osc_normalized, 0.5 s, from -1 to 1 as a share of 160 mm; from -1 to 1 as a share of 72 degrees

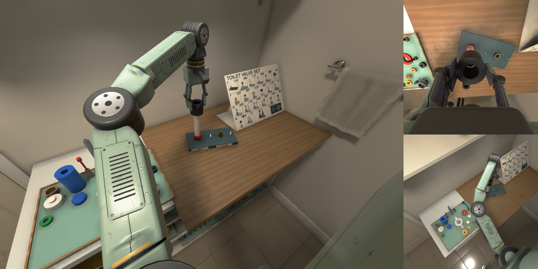R 737 -331 1024, 1 0 -100, -9 -100 0, 55. Base. Camera 229 -45 1343, 65 -40 -64, -52 -85 0

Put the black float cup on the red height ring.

[0.002, -0.003, -0.356, 0.000, 0.000, 0.000, 0.14, 0.000, 0.000, 0.000]
